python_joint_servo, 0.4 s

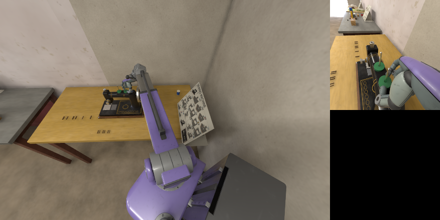R joints 37 91 141 38 -77 -27, 644 -276 1021, -7 46 -88, 99 -6 -10, 10, tips 17 26 104, 18 69 105, 7 33 71, -8 29 64, -18 31 57. Torso joints 697. Base. Head -55 52. Camera -1 108 1670, 35 -50 -79, -82 -58 0
arm.servo_j([0.648, 1.582, 0.141, 0.657, -1.344, -0.478])
arm.gripper.move(0.010)
arm.move_thumb(0.017, 0.026, 0.104)
arm.move_index(0.018, 0.069, 0.105)
arm.move_middle(0.007, 0.033, 0.071)
arm.move_ring(-0.008, 0.029, 0.064)
arm.move_little(-0.018, 0.031, 0.057)
torso.move(0.697)
base.move(0.000, 0.000, 0.000)
head.move(-0.958, 0.908)

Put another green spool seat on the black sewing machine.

arm.servo_j([0.648, 1.580, 0.141, 0.656, -1.344, -0.467])
arm.move_thumb(0.017, 0.025, 0.104)
